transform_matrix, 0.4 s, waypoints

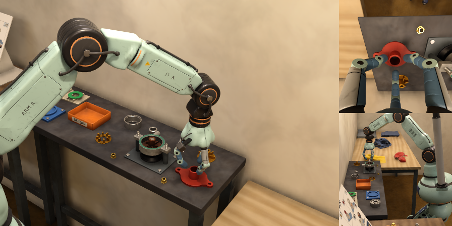R 498 -217 53, -1 0 -100, 31 95 0, 42, tips 0 -28 146, 25 14 146, -25 15 146. Base. Camera -273 -872 855, 60 60 -53, 73 -68 5
matrix: -0.951 0.311 -0.007 0.498 0.311 0.951 0.000 -0.217 0.006 -0.002 -1.000 0.053; gripper: 0.042; thumb: 0.000 -0.028 0.146; index: 0.025 0.014 0.146; middle: -0.025 0.015 0.146
base: 0.000 0.000 0.000

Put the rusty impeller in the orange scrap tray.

matrix: -0.795 0.607 -0.003 0.486 0.607 0.795 -0.001 -0.156 0.002 -0.003 -1.000 0.115; gripper: 0.032; thumb: 0.000 -0.025 0.146; index: 0.020 0.011 0.146; middle: -0.021 0.012 0.146
